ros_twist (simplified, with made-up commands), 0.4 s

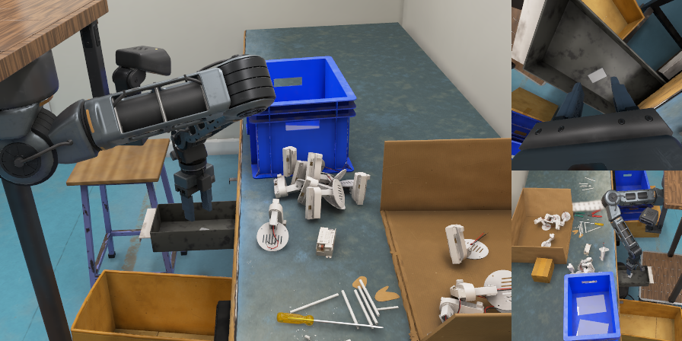R 498 368 82, 0 0 -100, 55 83 0, 51. Camera 867 -854 881, -15 87 -48, 99 14 -5

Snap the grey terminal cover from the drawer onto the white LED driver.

twist: {linear: {x: -0.002, y: 0.001, z: -0.001}, angular: {x: 0.00, y: 0.00, z: 0.64}}
gripper: {position: 0.051}
